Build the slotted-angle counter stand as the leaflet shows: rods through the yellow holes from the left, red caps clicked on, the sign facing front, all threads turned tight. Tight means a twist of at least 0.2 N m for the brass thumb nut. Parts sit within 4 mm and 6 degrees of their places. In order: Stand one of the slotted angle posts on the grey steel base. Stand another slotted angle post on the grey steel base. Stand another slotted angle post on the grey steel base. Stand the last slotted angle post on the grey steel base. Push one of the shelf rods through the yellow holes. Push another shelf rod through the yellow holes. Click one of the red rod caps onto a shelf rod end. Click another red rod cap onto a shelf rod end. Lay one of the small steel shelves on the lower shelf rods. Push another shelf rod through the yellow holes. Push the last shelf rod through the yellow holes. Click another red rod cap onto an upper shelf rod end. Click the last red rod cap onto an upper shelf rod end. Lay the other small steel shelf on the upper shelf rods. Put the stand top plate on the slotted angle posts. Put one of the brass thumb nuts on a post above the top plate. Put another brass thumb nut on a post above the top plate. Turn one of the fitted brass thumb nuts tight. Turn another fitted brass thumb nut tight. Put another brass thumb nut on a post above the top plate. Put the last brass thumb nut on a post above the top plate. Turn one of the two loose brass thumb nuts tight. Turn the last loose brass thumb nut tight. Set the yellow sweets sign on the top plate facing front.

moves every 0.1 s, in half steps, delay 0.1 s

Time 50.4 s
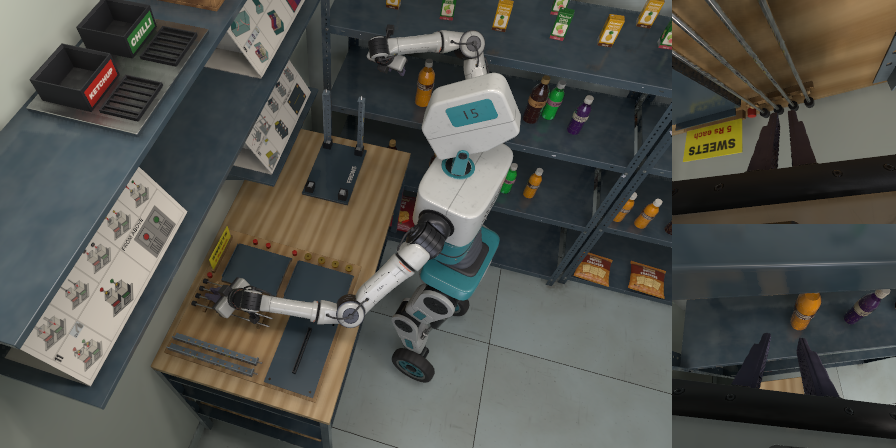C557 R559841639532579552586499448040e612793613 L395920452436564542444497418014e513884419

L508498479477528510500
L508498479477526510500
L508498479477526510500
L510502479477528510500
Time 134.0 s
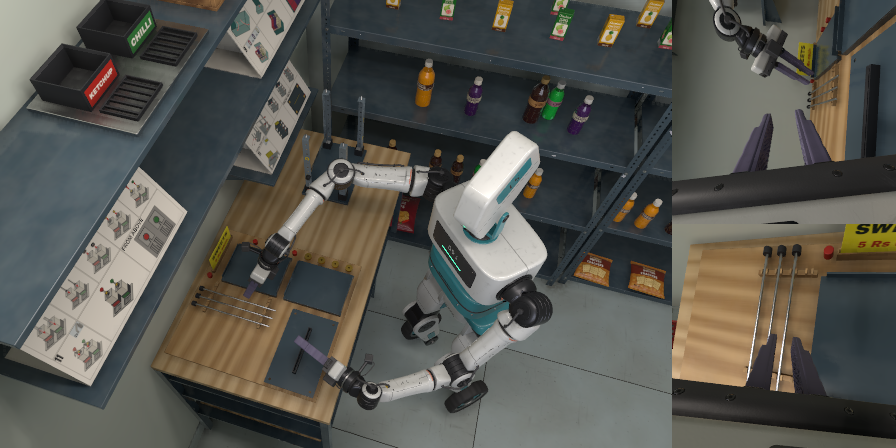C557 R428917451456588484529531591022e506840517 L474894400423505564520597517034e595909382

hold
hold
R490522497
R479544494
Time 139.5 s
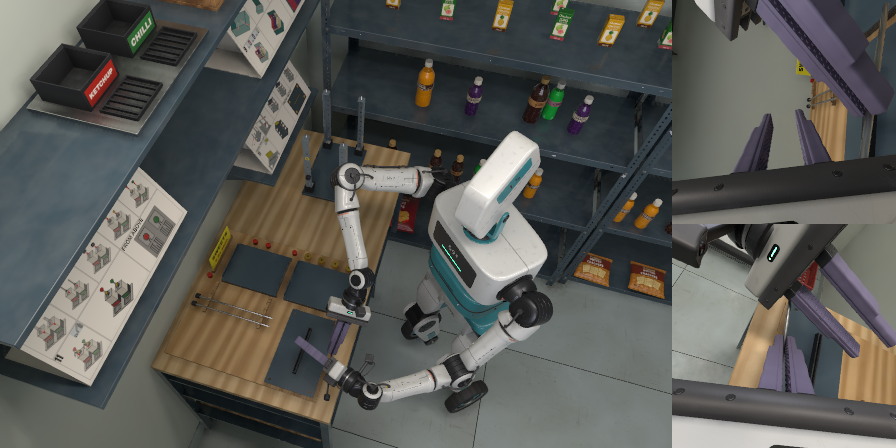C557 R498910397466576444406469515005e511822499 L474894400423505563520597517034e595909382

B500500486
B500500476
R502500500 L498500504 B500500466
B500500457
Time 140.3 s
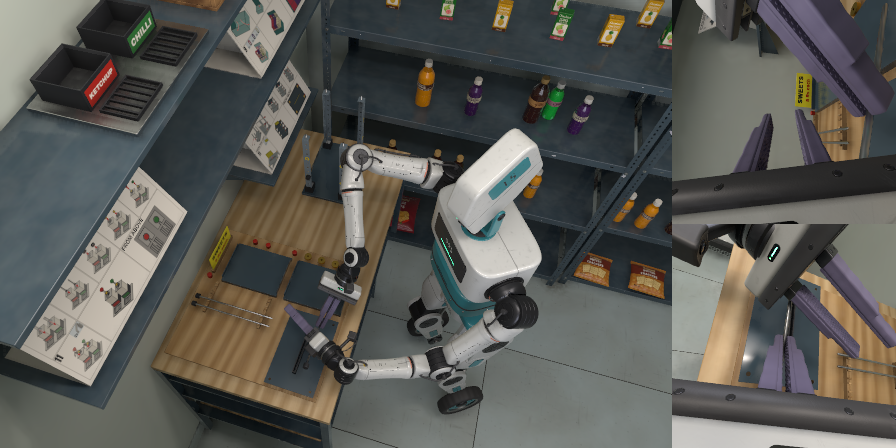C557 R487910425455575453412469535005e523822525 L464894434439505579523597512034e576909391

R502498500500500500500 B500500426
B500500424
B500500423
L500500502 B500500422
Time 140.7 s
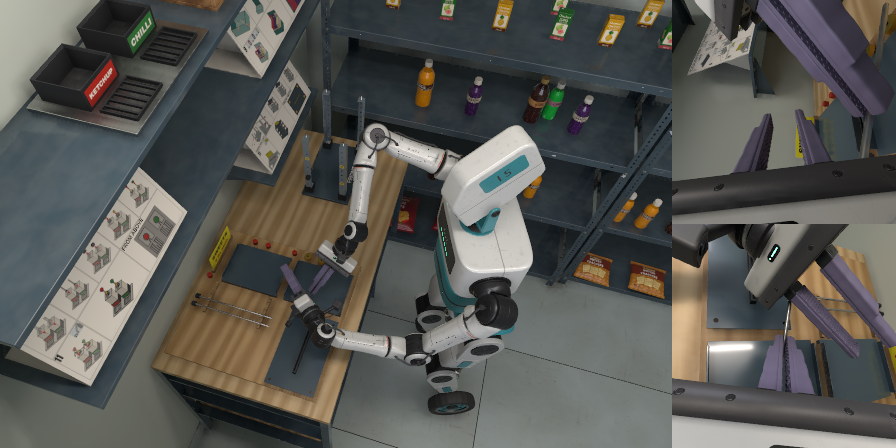C557 R482910458445576465422469555005e540822547 L461894472459505591525597506034e560909403

B500500423
B500500426
B500500430
B500500434
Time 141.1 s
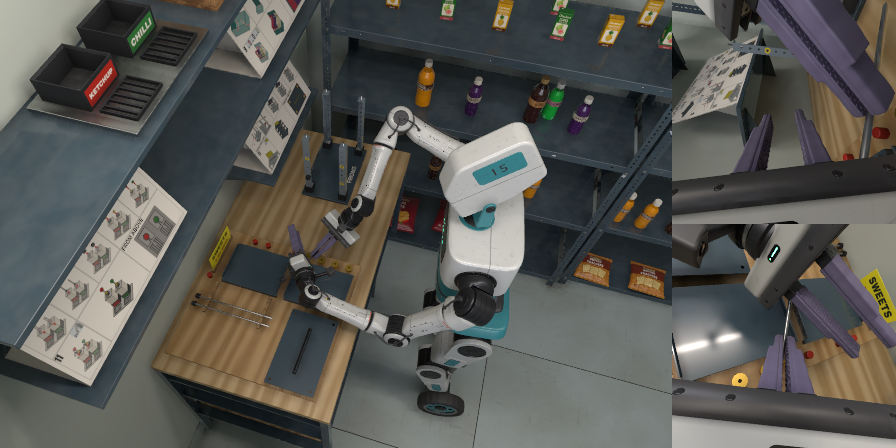C557 R484910491438576479438469572005e562822563 L468894509481505598526597500034e548909419

B500500440
B500500447
R499500494 L500500498 B500500456
B500500464
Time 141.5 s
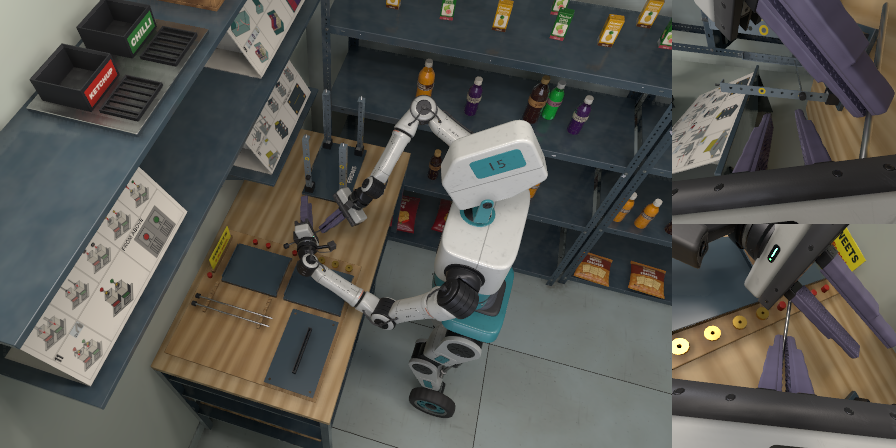C557 R491910515435576490451469582005e579822571 L478894536499505600526597495034e541909432

B500500473
L500498500 B500500483
R499498494 L498498498
hold
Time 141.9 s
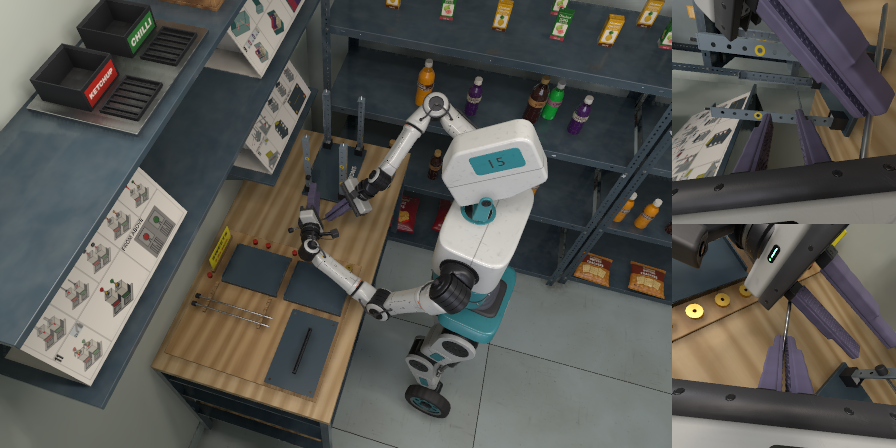C557 R495910524435576495457469585005e585822573 L484894546506505600525597494034e540909437

hold
R502500498498496500500
hold
L500500502
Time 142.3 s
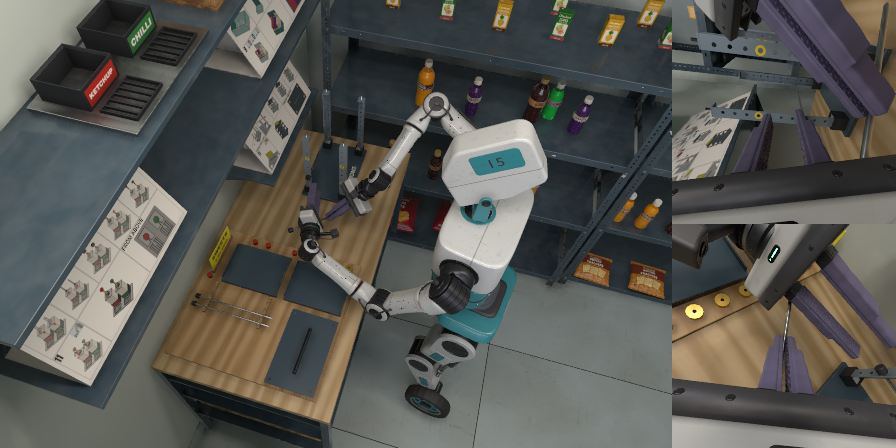C557 R495910523435576494457469585005e585822573 L483894545506505600525597494034e540909436

hold
R502500498500498500500
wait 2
R500500500500500500500 L501494492496502484500
L504486481491502469500
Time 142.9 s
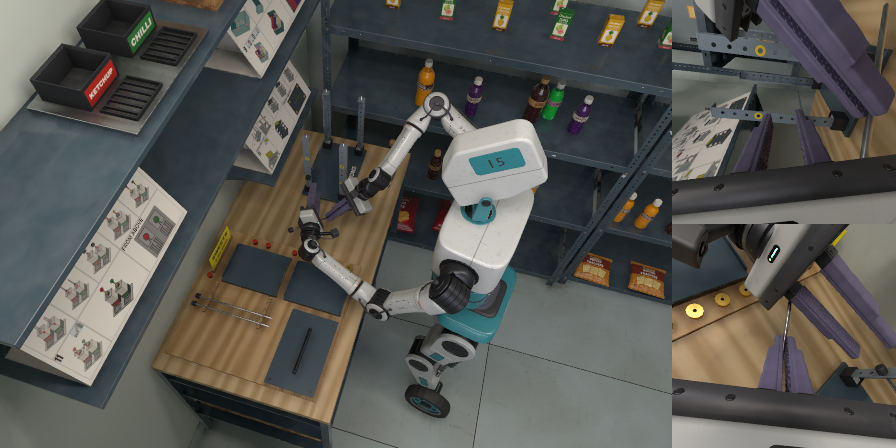C557 R495910523435576494456469585005e585822573 L484893544506506600530595492034e539909436

L504484477490502465500
L504488477490502467500
L504492477490502467500
L501496474490502465500
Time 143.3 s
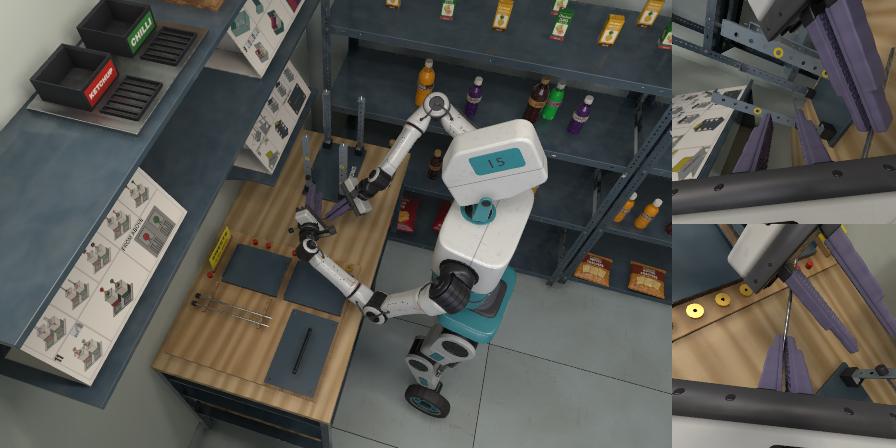C557 R495910523435576494457469585005e585822573 L485891539510512599554583485034e536908432

L499500472490502465500e491496491
L501502472490502465500
L501502472490502465500
L499502470490500465500
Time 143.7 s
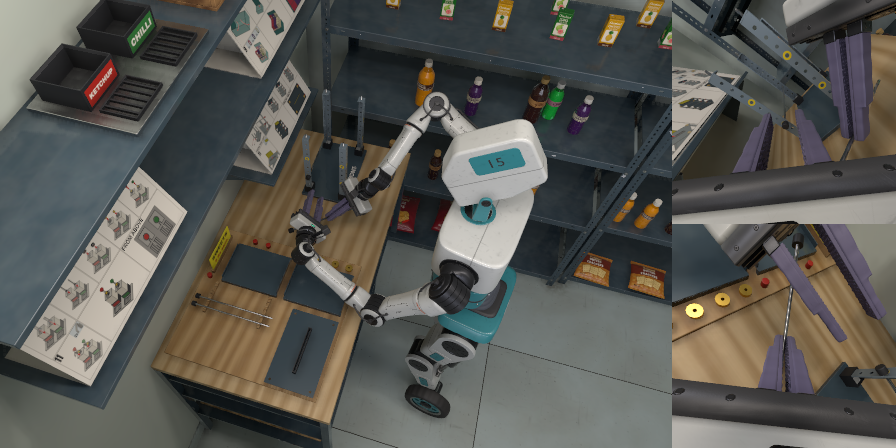C557 R495910523435576494457469585005e585822573 L484891533515516598574563478034e534907430

L501504470490500465500
L501506468490500465500
L499506468490502465500
L499506468490502467503
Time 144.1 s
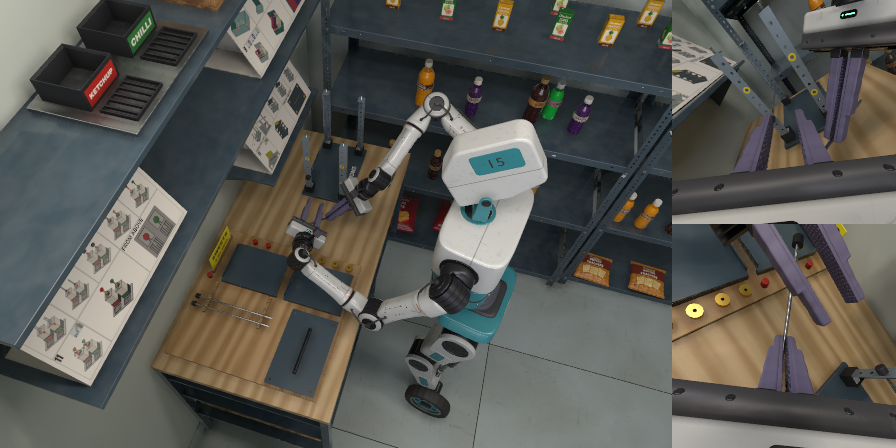C557 R495910523435576494457469585005e585822573 L484892526520519596589539474034e532906426

L501506470490500467500e495496492
L501508468490500465500
L501508468490500465500
L499506468490500465500
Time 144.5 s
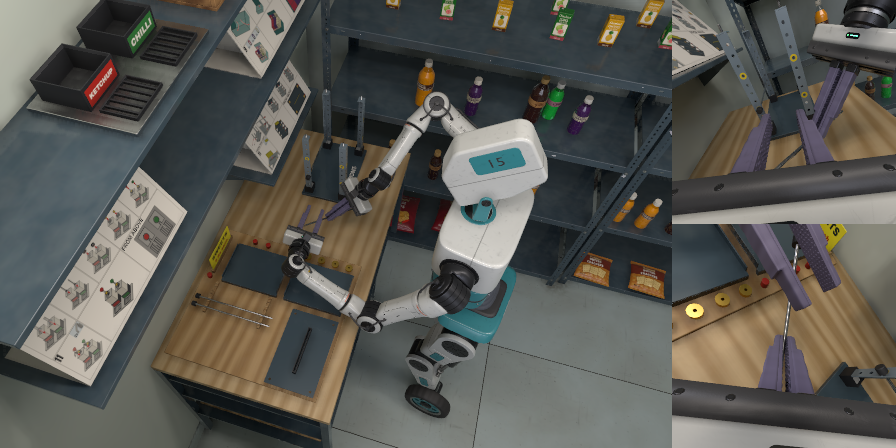C557 R495910523435576494457469585005e585822573 L484894519525520595595512472037e531905423

L499506470490500465500
L499506468488500465500
L499506468488502467500
R503502506502500500500 L501506468490502467500
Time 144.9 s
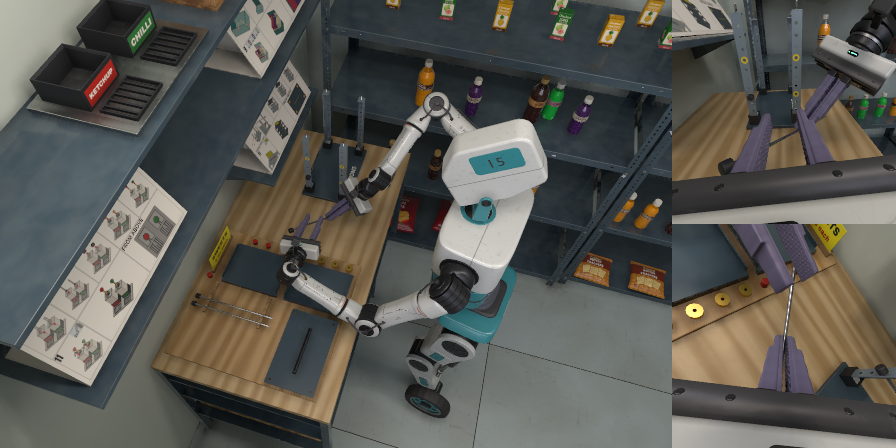C557 R495910523435576494457469585005e585822573 L484895511531521593595483472037e529903420

R522520536513504493500 L501506468490500465500
R543536568522510484500e507498505 L501506468490500465500e495496494
R564534574526510479500e511498509 L499504468490500465500
R579520564526508475500e517480506 L499506470490500465500
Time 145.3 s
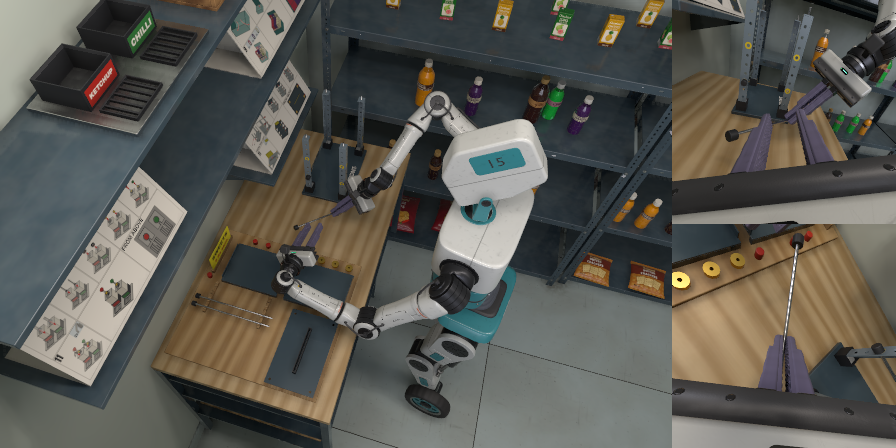C557 R504916535443582509457462582005e587822575 L484896504536518591586456474037e528903417

R591494539521498474500 L499506468488500467500
R598470514515488472500 L501506468490502467500
R596452494509482475500 L501508468490500465500
R586438479502476480500 L499508470488500465500
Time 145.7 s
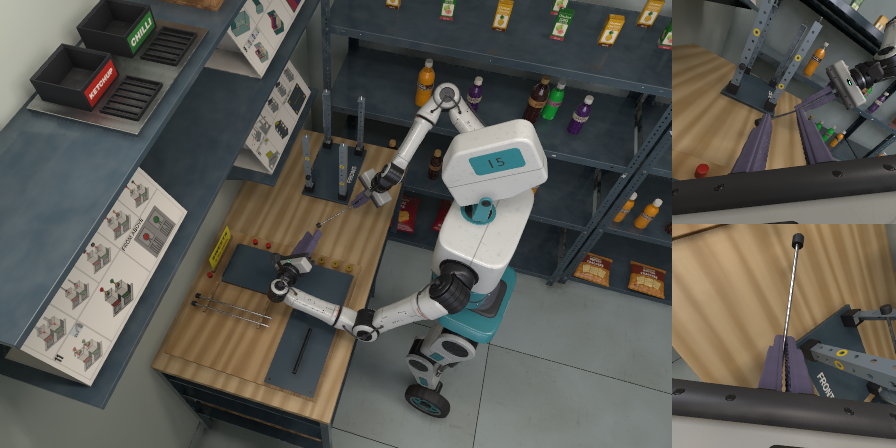C557 R525911539459590516444461574005e595812577 L484898497541515590571433479037e527901414

R573426472496472482500 L499510470488500465500
R559424472494470485500 L499512468490500465500
R528448475495468494500e546486515 L499518468490500467500
R497480476496466502500e521504512 L499520468490502467500e494492481
